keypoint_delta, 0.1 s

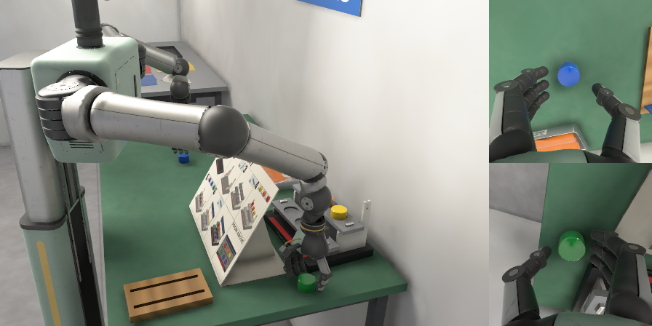R 168 764 934, 0 100 0, -62 0 78, 63, tips 0 -40 145, 23 40 146, 0 40 147, -23 40 146. L -240 726 1702, 0 100 0, 11 0 99, 70, tips 0 45 145, 23 -42 147, 0 -43 147, -23 -43 146. Base. Camera 1617, 0 43 90, 100 -1 0

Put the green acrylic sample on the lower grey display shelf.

R500506500503501497497501504t500498500i500502500m500501500r500501499 L500500500500500505499500496t500500500i500500500m500500500r500500500 B500500500
